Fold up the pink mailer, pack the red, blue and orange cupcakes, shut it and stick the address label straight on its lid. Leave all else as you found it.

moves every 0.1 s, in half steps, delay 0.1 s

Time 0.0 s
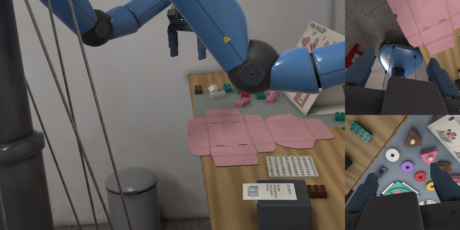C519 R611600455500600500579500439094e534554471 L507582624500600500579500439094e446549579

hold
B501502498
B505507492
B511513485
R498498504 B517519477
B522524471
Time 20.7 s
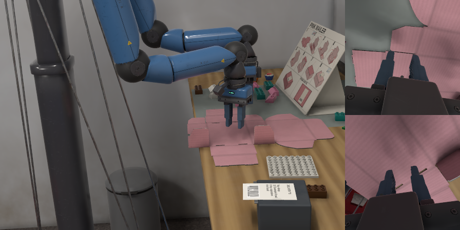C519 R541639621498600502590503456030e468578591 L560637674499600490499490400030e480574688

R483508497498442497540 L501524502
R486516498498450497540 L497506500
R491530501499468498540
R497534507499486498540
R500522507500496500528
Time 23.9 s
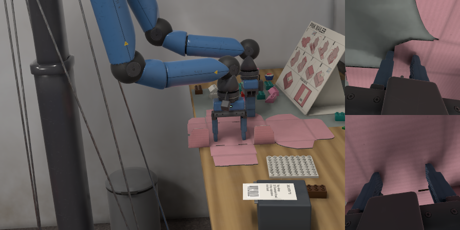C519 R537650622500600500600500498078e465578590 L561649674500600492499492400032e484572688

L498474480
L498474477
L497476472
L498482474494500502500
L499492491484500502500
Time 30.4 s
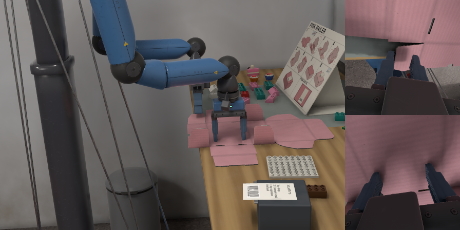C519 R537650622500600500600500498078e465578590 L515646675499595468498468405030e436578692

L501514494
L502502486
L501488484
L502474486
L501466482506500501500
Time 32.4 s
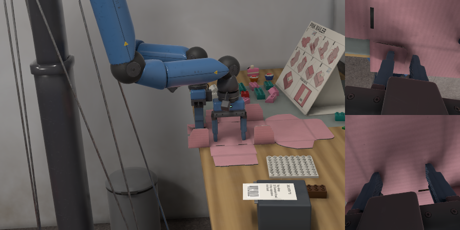C519 R537650622500600500600500498078e465578590 L514649648500600490498490400030e446579694

hold
L487496499500512500514
L473486500502528499500
L459478498502540499500
L450476499502548499500
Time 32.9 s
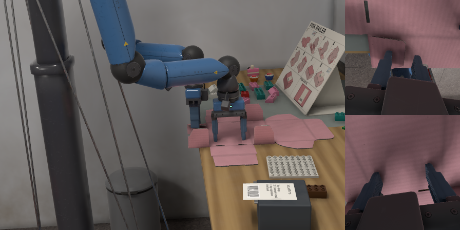C519 R537650622500600500600500498078e465578590 L510646648500600491484491402043e444579696

L452478502503552498500
L461484508503554498500
L473492514503554498500
L482500520505554496500
L486504522504554495500
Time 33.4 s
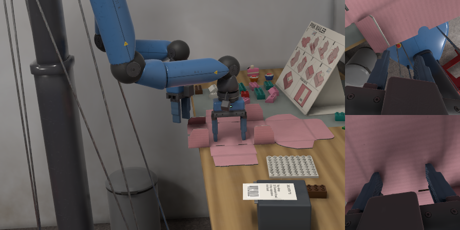C519 R537650622500600500600500498078e465578590 L499642650499600495438496422044e437578702

L489506525504554495500
L492506526504554495500
L492506526504554495500
L493508525505554494500
L492508526505552494500
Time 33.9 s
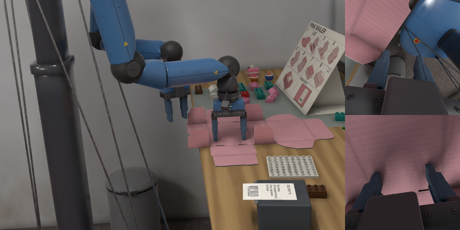C519 R537650622500600500600500498078e465578590 L496643657503600498407502463044e431576706

L494506522504546495500
L494504519503540498500
L498504514503528498500
L499504508500516497500
L501502504502508499500
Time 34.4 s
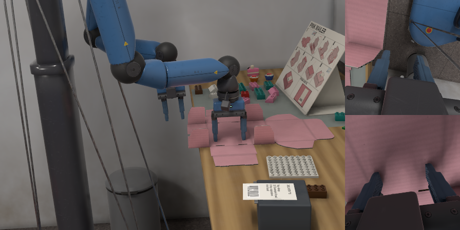C519 R537650622500600500600500498078e465578590 L494645662507600500400507499044e427575709

hold
L503500500500500500500
hold
hold
R494522499 L511504502
R493526497 L521506502
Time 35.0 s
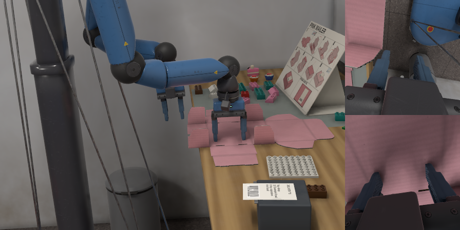C519 R537650622500600500600500498078e465578590 L494645663507600500400507501044e426575710

L523500501
L520490500
L517484500499500496500
L519480499499500488500
L526478498500500483500
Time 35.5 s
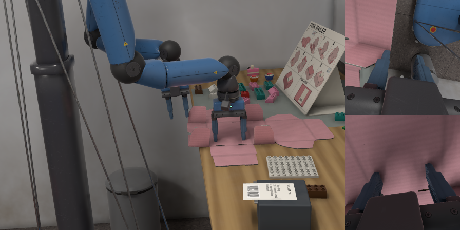C519 R537650622500600500600500498078e465578590 L498643663510600500400510501044e427575707

L530478498500500483500
L536478499499500481500
L539482499499500478500
L543486498501500477500
L545490497500500476500
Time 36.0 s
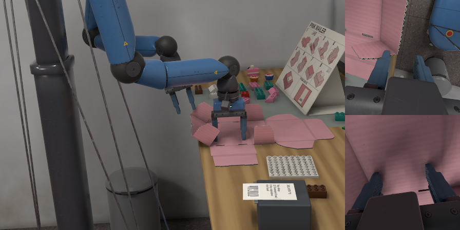C519 R537650622500600500600500498078e465578590 L505638663526597500404526501043e426575709

L549494496498500474500
L550498498498502474500
L546500499499500481500
L542500499
L546496499501500502500
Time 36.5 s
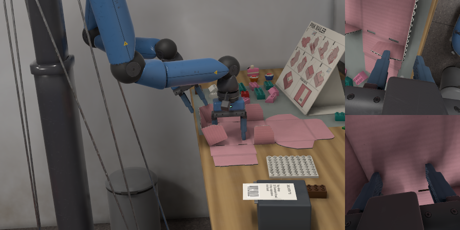C519 R537650622500600500600500498078e465578590 L517636662545589499411545501044e426575709

L547492493500500507500
L528496474500500510500
L513500456499500513500
L508502453492500513500
L508504457485502513500
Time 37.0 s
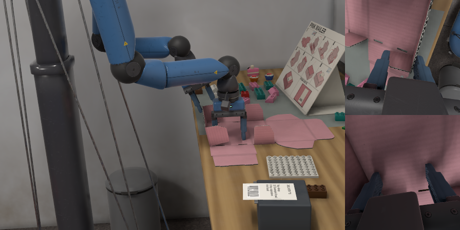C519 R537650622500600500600500498078e465578590 L523635657537593499407537501045e435578702

L506506461483502515500
L507506463482500513460
L504508465482502516460
L500510466484504519460
R494522499 L498512467484504522500
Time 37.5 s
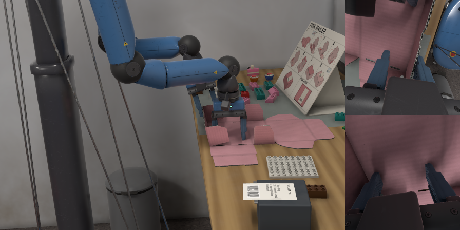C519 R537650622500600500600500498078e465578590 L523637647523596484403523499039e441579697

R494520499 L498512467484502522468
R494518499 L496514468482504523500
L494516467482508526500
L498514474486504518500
L494514482
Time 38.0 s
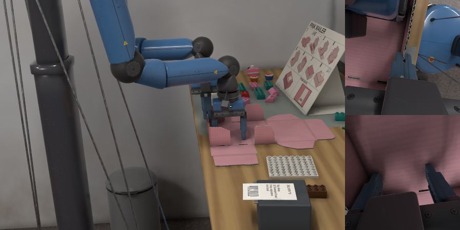C519 R537650622500600499600500499078e465578590 L521639642501596471400501501003e449579693

L492518486
L491522487
L491526487
L492530489
L492530489
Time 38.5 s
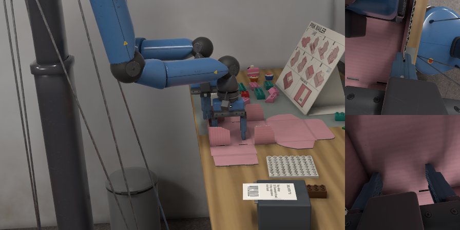C519 R537650622500600499600500499078e465578590 L521639641502595470400502501003e448579693

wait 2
R497498500 L491530491
R502480499 L491530494
R529466496 L490530497
R554466496
R575484498
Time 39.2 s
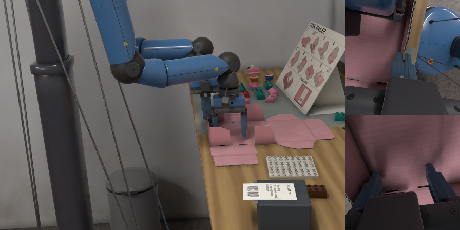C519 R539646621500600500600500498078e466578590 L521639641502595470400502501003e448579693

R588502495
R589508490
R577508484
R548506470
R517502455
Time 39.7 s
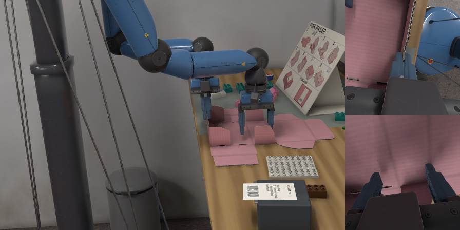C519 R560645619499600500600501498078e485572595 L521639641502595470400502501003e448579693

R500502453
R495502459
R490500475
R485496493
R482488499
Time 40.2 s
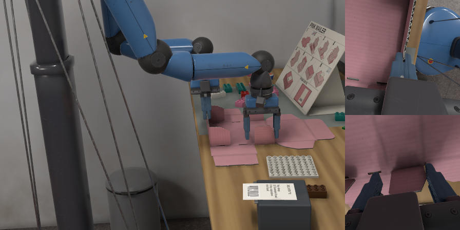C519 R560645609500600500600500498079e484573592 L521639641502595470400502501003e448579693

R477480499
R471478501
R466478500
R460482499
R456486500
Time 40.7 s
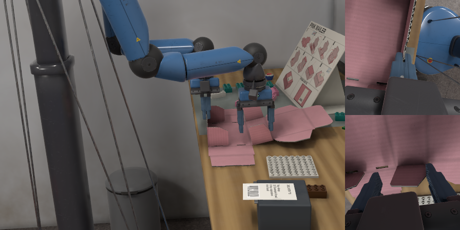C519 R555638609502600500600498498079e477576591 L520639641500595470400501504003e448579693

R451492501
R448498500
R450506499
R453512500
R456516500
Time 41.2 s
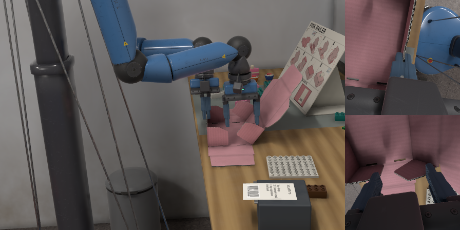C519 R544633609503600500600497499079e466578588 L520639641500595470400501504003e448579693

R460520499500500507496
R474520499 L495530496
R489520498500500507491 L495530496498496504521
R497520500 L498522494
R503522498 L500516493
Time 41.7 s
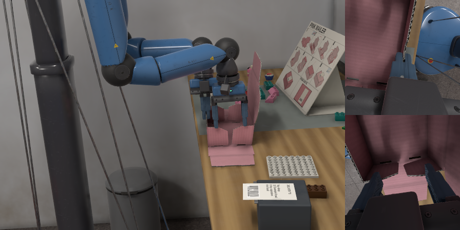C519 R536634610502600500600498499070e459579587 L520639641501595469400502504003e448579693

hold
L503512493
R502522499
hold
L503500500
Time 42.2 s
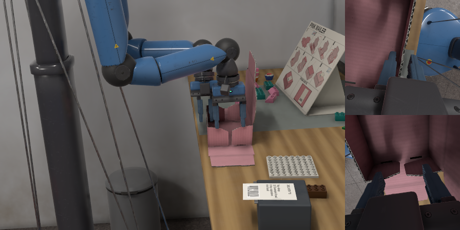C519 R536635609502600500600498499069e459579587 L520641640500595469400500502024e449579693

hold
hold
hold
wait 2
L507504500
hold
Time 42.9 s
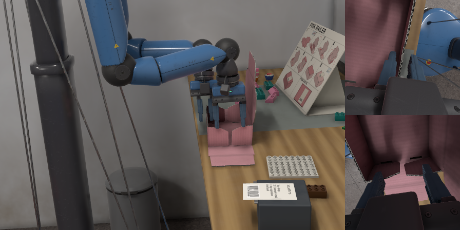C519 R536635610502600500600498499069e459579587 L520641641500595469400500502024e448579693

L506504498
hold
hold
L504478502
L506454508501498502476
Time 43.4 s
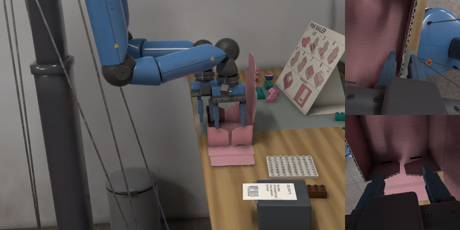C519 R536635610502600500600498499069e459579587 L520640641500595469400500502024e449579693

L511450529499486508500
L516456553496470518500
L521474574492456526500
L527492584491446531500
L529500590490442534500
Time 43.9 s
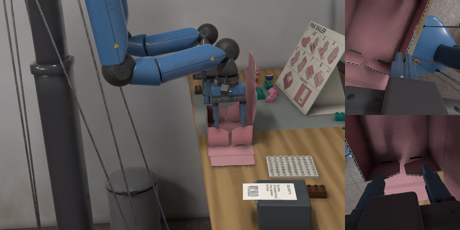C519 R536635610502600500600498499069e459579587 L523629654495593463404485476000e449579693

L531502591490440534500
L533502590490440534500
L536502590490440534500
R502522496505500504500 L537502592492440533500
R503520493510500503500 L540502592492440533500
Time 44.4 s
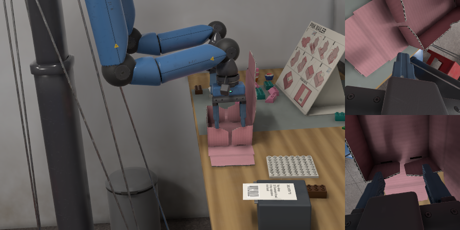C519 R536635610502600500600498499069e459579587 L531629679491586449441455434000e457579694

R500520490512500503500 L541502591490442534500
R500520490512500503500 L540506585491444531500
R500522490514500505500 L529528560493456525500
R500520490514500505500 L518550531497472517500
R500522490512500503500 L512554506499486508500
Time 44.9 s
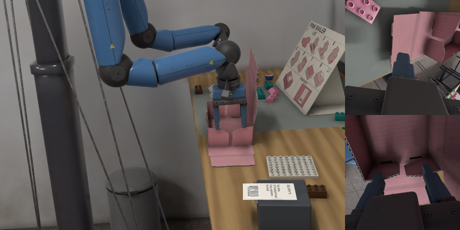C519 R536635607503599513600498499069e457579585 L540634701496579438494438422000e471576703

R500520493510500503500 L506544495
R499520496505500504500 L504526495
R500520500
hold
hold
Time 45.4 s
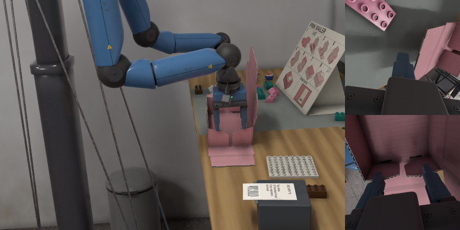C519 R536635606503598517600497498069e456579585 L540640700497578438496438422000e472576703

hold
R500520500501500504500
L503506488
L503514470
R500520503498500504500 L503510466
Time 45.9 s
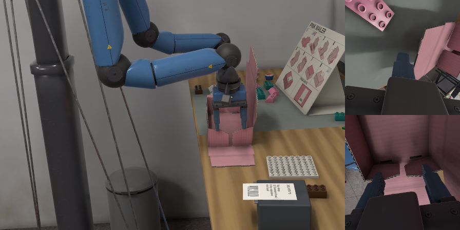C519 R536635606503598517600497498069e456579585 L540641698497579438496438422000e472576703

R501520504494500505500 L503490473
R500520507489500505500 L502476479500500500540
R501520512486500505500 L502472479500500500540
R501520514484500505500 L501476477500500500540
R501522514482500506500 L502482476498500501539
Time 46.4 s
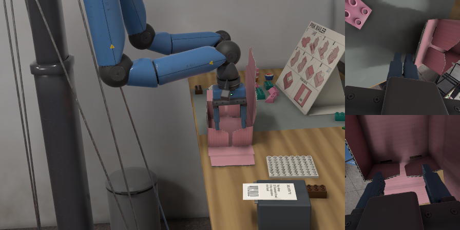C519 R536635608502600508600498498069e457579586 L540636692497579439496439421015e469577700

R501522512487498507500 L502482476
R500522507496498505500 L503476473500500500500
L502476469498500501500
L502482462491500501500
L501492454486500501500
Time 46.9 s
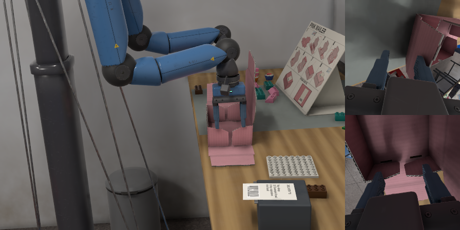C519 R536635609502600499600498498069e460579587 L539630684497578438496438422046e466578697

L501502450486500501500
L501510450487500502500
L502514452488500501500
L501518457491500501500
L500520463491500501500
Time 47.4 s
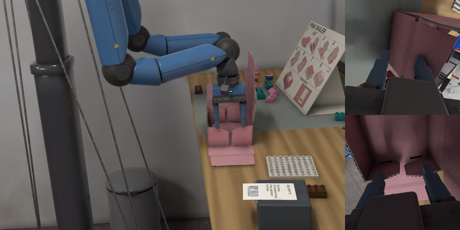C519 R536635609502600500600498498069e460579587 L539631671497570429496428430046e464578696

L501518464
L503514463
L503510463507500500500
L503506463514500499500
L502506472520502500500
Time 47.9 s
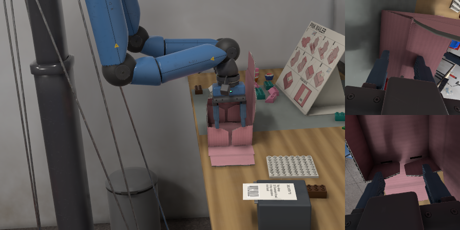C519 R536635610502600499600498498068e460579587 L538634661497570429497429430046e463578694

L503508483527502500500
L504510492533500498500
L504512495536500499500
L504512495536500499497
L504512495536500499500
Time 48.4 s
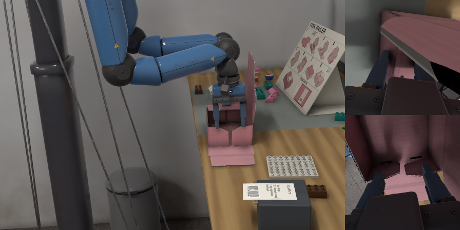C519 R536635610502600500600498498069e460579587 L538636658497587451495451413046e461579692

L503516498536500499500
L504518499536500499500
R502522499501500504496 L504522499536500499500
L504526499533500498500
L504528499532500499500
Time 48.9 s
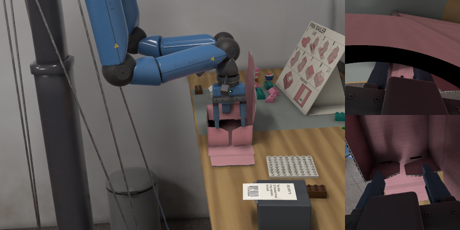C519 R536635610502600500600498498069e460579587 L538640657500599483495483402044e462578689

L504528502532500499500
L505528506532500499500
R502520499 L504528509532500499497
L505522511529500499500
L504516509524500500500
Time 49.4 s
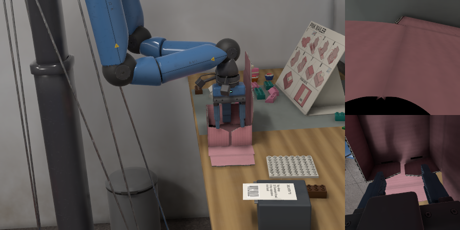C519 R536635610501600500600499498064e460579587 L538646659501599513495513401044e466577685

L504510505516500501500
L503506500506502501509
hold
L502506499501500502500
hold
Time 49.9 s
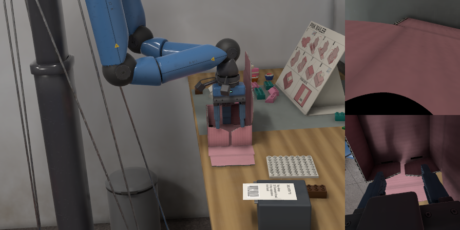C519 R536635610501600500600499498064e460579587 L538647660502598521495522402043e468577683

L503506498501500502497
L503506498501500502509
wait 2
L504502502500502500490
L504500505
L503498508501500502500
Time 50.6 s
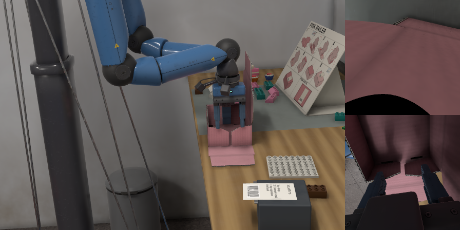C519 R536635610501600500600499498064e460579587 L538647660502598522495522403044e468577683

L503500510
L504502512501500502490
L504502509503500500490
L504500505498500501490
L502500499493500500490
